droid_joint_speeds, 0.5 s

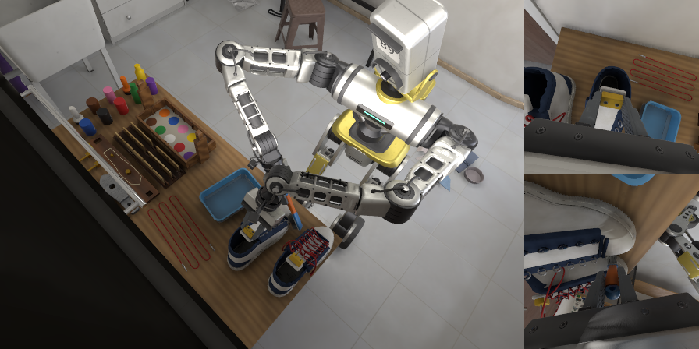R joints 101 55 -118 124 92 -32 130, 387 -88 891, 17 60 -78, -88 -27 -39, 21. L joints 98 -5 -98 63 77 -73 65, 565 -93 962, 45 -5 -89, -11 -99 0, 35. Torso joints 374. Base. Camera 820 93 1859, -41 -27 -87, -62 78 5

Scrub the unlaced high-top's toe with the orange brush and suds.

[-0.01, 0.00, 0.00, -0.01, -0.01, 0.00, 0.01, 1.00, 0.00, 0.00, 0.00, 0.00, 0.00, 0.00, 0.00, 1.00, -0.001, 0.000, 0.000, 0.000]
